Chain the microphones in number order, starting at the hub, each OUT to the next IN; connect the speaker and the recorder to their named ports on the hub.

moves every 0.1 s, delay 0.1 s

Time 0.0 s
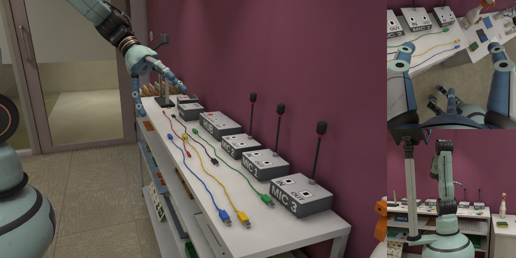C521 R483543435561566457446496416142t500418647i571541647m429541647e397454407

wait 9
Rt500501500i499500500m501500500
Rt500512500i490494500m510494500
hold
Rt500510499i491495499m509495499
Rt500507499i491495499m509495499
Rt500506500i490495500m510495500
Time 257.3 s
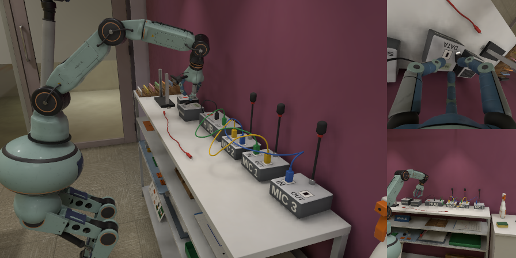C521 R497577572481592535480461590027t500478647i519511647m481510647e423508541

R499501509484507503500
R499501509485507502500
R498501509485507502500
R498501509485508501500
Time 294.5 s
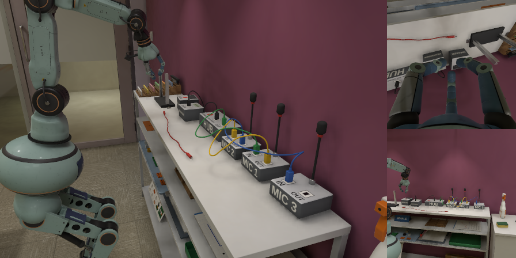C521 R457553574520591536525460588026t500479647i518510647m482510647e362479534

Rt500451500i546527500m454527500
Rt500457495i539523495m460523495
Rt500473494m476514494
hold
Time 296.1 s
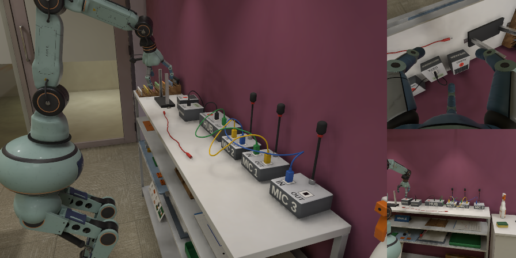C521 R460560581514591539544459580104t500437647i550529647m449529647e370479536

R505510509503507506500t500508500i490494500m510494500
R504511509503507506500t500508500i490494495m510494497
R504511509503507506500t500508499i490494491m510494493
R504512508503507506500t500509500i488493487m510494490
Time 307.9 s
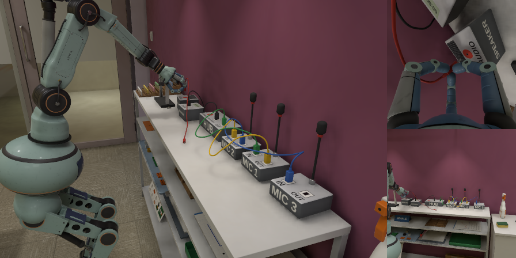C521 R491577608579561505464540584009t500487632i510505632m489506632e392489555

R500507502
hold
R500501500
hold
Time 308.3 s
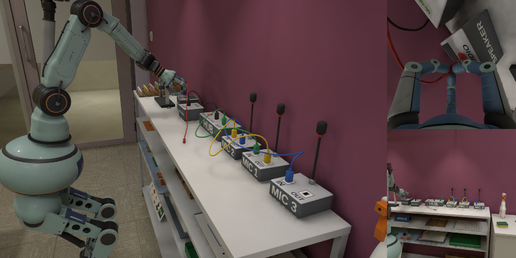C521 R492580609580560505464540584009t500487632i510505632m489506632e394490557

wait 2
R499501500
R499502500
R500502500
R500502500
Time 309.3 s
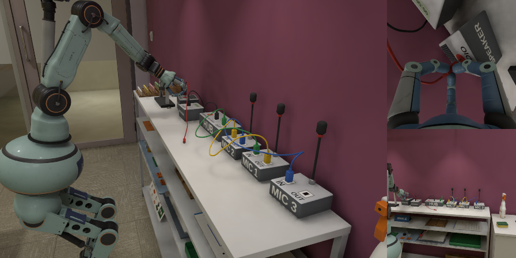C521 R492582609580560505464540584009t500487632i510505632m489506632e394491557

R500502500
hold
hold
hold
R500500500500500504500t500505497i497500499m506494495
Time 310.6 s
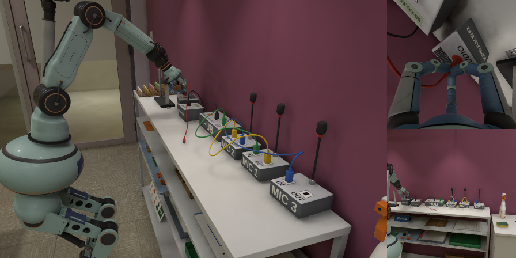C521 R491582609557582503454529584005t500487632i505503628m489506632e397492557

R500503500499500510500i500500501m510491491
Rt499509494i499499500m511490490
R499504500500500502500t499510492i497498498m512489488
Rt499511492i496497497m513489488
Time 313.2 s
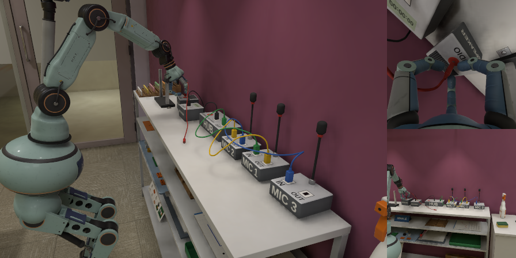C521 R490584609545589503450522584027t500478632i518510632m481511633e400494558

R500497500
R500496500500500501500
R501496500499500506500
R503496500499500511500
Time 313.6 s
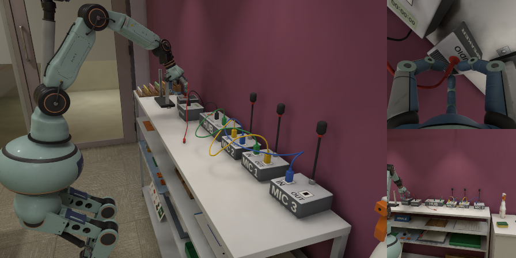C521 R490583609545589503450522584027t500478632i518510632m481511633e400493558

R504495501499500515500
R504494500499500517500
R504495501499500517500t500500501
R504495501499500516500
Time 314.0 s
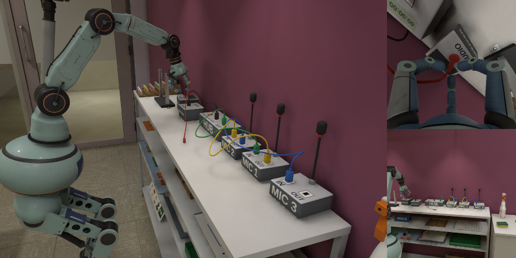C521 R491580609525597502446513583027t500478632i519511632m481511633e406499560

R503495501499499514500
R502496500500500512500
R501498500500500507500
R501500500500500503500
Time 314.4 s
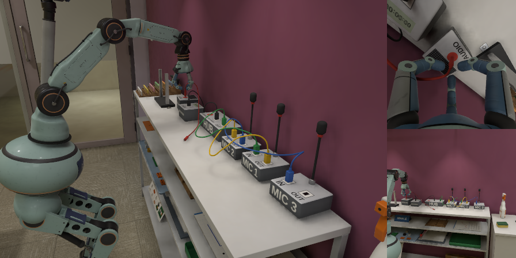C521 R492578609504600501445501583027t500478633i519511632m481511633e415508564

hold
hold
hold
R500500499t500506500i496498501m505497500
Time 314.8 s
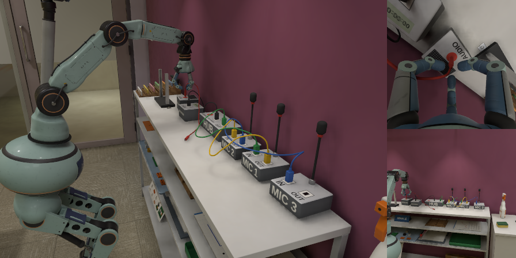C521 R492578609501600501445500583027t500478633i519511632m481511633e417509564

R500500498
R500500498i496498500m505497500
Rt500504499i495497499m505497499
Rt500504500i495497500m505497500
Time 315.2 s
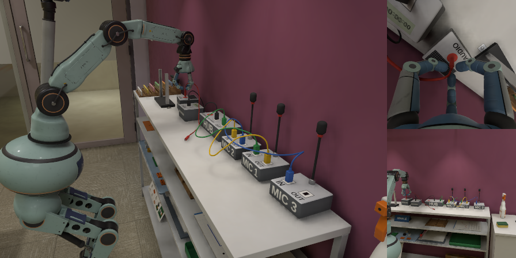C521 R492578609501600501445500583017t500484633i515509633m486508633e417509564

Rt500504500i495497500m505497500
Rt500504500i496497500m504497500
Rt500505500i495497500m505497500
Rt500505500i495497500m505497500
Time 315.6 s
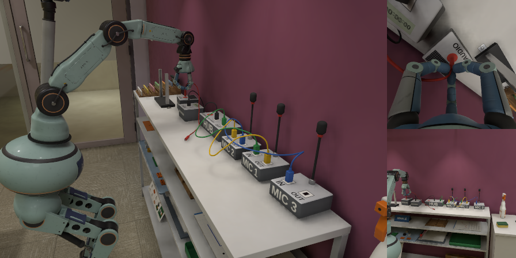C521 R492578609501600501445500583005t500489633i509505633m492505633e417509564

R499501501t500505500i495497500m505497500
R499506501t500505500i500500499m501500499
R500511500t500505497i493496495m507496495
R500516500
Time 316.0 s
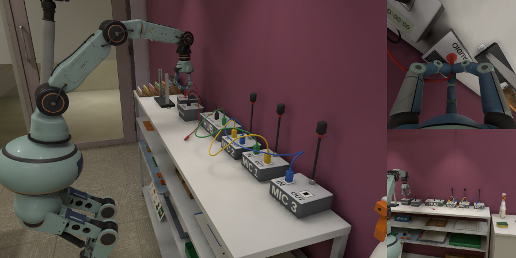C521 R491579609502600501445500583001t500493633i508505634m493505634e416509564

R500519500
R500520500t500504497i492495495m508495495
R500520500t500505497i491494494m509495494
R500517500t500507497i490494494m511495494
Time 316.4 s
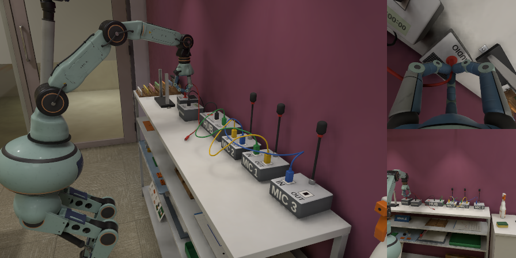C521 R491582609502600502445500583002t500491632i509505633m492504633e417509564

hold
Rt500508497i488493494m512494494
Rt500509496i488493493m513494493
Ri487493492m514493492
R500512500t500510495i486492492
R500508500
R500505500t500504497i492496495m508496495
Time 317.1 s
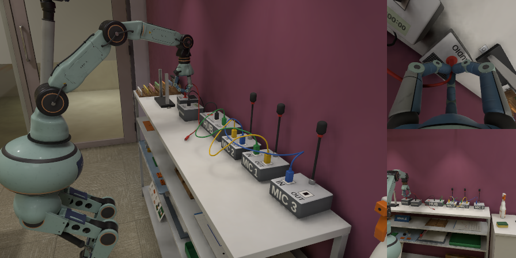C521 R491582609502600501445500583002t500491632i509505633m492504633e417509564

R500501500t500494499i503502498m497503498
R500501500t500487500i511506499m489507499
R500500500t500486502i512507500m488508500
R500498500t500491501
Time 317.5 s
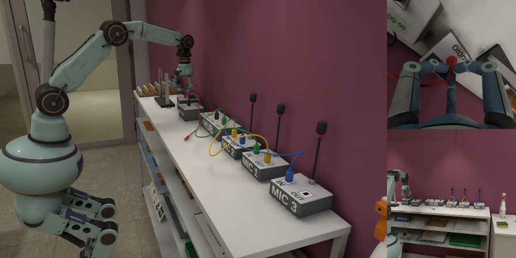C521 R491582609501600501445500583016t500482632i514508631m486507631e417509564

R499496500t500501500i501501501m499501501
R493491498
R484484495
R475474491i498499500
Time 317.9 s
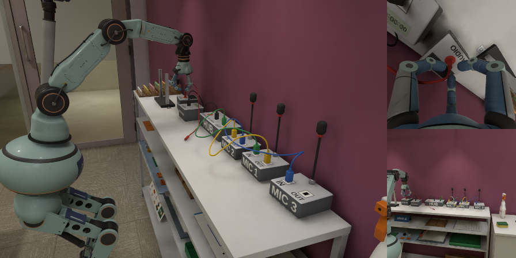C521 R489579608501600501445500583024t500480633i518510633m482510633e415507564

R470468487499501500500
R474472475496505501500
R481480463494509501500
R488488454493510502500
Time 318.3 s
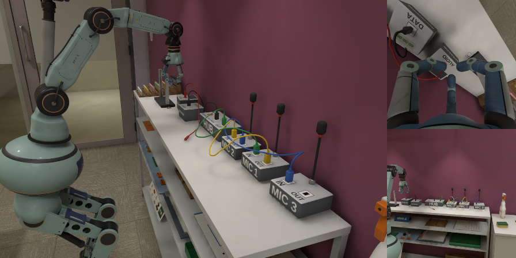C521 R478567600501600497449503586022t500481633i516510633m483510633e405497557

R494493450492510502500
R500496450492510501500
R504497449492511500500
R508498449492511500500
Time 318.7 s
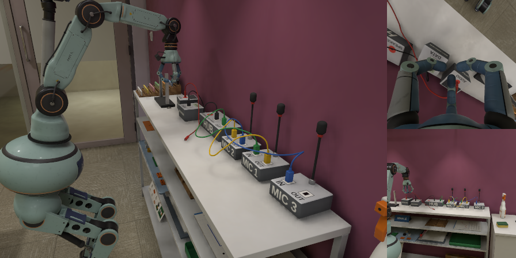C521 R475564578499599487463512592022t500481633i516509633m483510633e399491550

R513499449492510500500
R517500451492510500500
R519500452491510499500
R520500452491510498500
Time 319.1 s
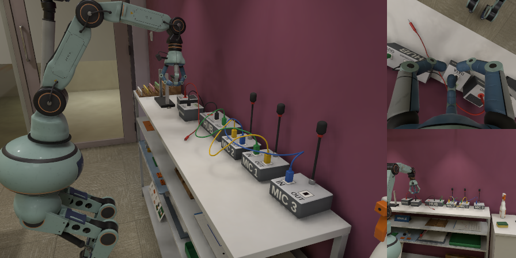C521 R481563556496597477478522595022t500481633i516509633m483510633e401491546

R520501452492510498500
R520501453492509498500
R521502453492509498500
R520505454492509497500
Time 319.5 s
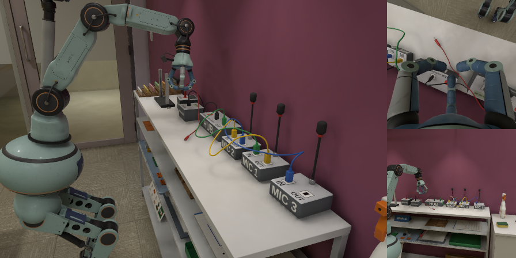C521 R489563534494594466492533594022t500481633i516509633m483510633e407494543

R519512455491510497500
R516526466491510497500
R512539479491509497500
R507546493493507497500
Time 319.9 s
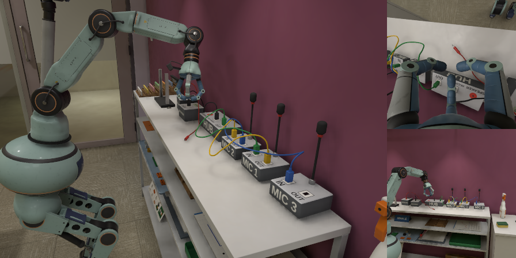C521 R497572517492589456508545589022t500481633i516509633m483510633e416500539

R503544503495505497500
R500534505497503498500
R500523504
R500512502
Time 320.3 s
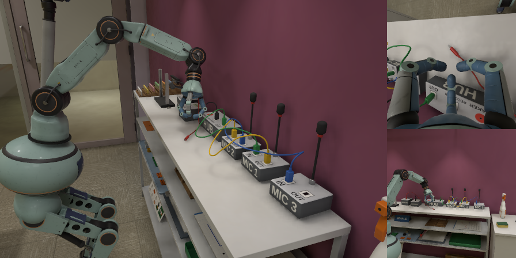C521 R498588517491586451515550585022t500481633i516509633m483510633e422506541

R500504501
R500501500
hold
hold
hold
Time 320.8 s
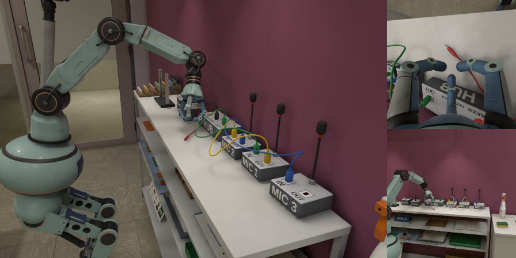C521 R498590517491587451515550585022t500481633i516509633m483510633e423507541

R497508492500501500500
R495517485500502500500
R495521483500503500500
R496520486
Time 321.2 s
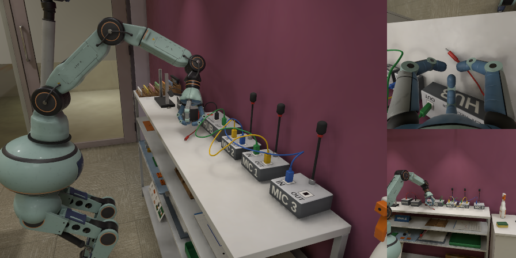C521 R497595513490587451517550585022t500481633i516509633m483510633e423507540

R497518490500501500500
R498515493
R499514496
R499512497
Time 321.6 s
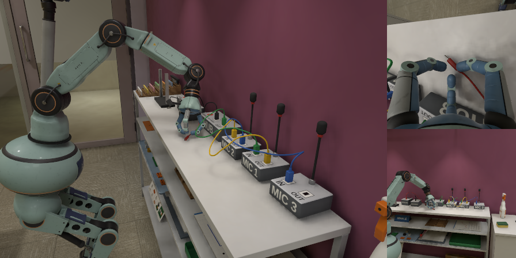C521 R496603509489587451518550585022t500481633i516509633m483510633e425509538

R500507498
R500503499
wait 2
R500501500t500505500i496498500m504498500
hold
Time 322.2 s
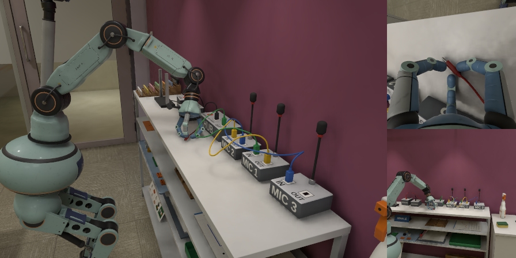C521 R495605508489587451518550585022t500481633i516509633m483510633e426510538

R500501500i496498500m504498500
R500501500t500504500i496497500m504498500
Rt500504500i496497500m504498500
R500502500t500504500i501500500m504498500
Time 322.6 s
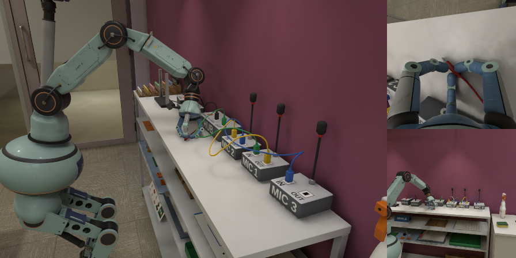C521 R495606508489587451518550585012t500486633i512507633m487507633e426510538

R500502500t500500499i498499498m502499498
Rt500501498i495498496m504498496
hold
hold
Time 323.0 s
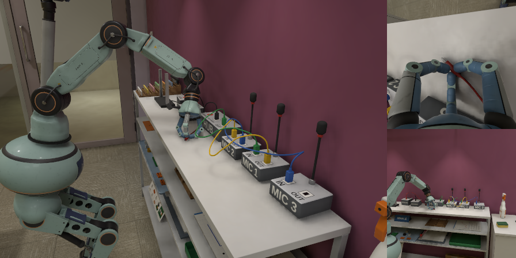C521 R495606508489587451518550585009t500488631i512506633m489506632e426510538

Ri495498497
R500500500
R500497500
R500492500
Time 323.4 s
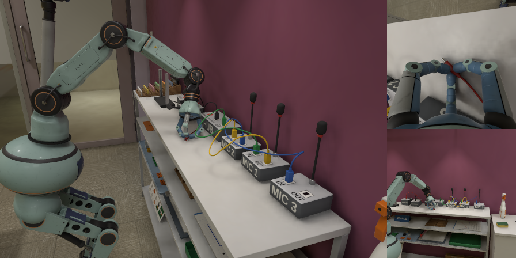C521 R495606508489587451518550585008t500489630i511506632m489506632e426510538

R500488500t500500501i496499498
R500487500t500499501i497500498m503500498
R500486500
R500487500
